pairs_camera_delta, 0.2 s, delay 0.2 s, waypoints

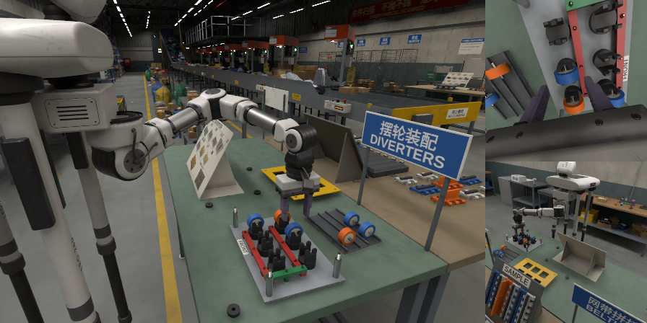R 150 149 758, 1 93 37, -95 12 -27, 59. Base. Camera 534, -1 -93 -36

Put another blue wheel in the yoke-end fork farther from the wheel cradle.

position x=-1 y=+0 z=+0 rotation rx=-0.6 ry=-0.5 rz=-0.1 | base forward=+0 left=+0 turn_left=+0.0
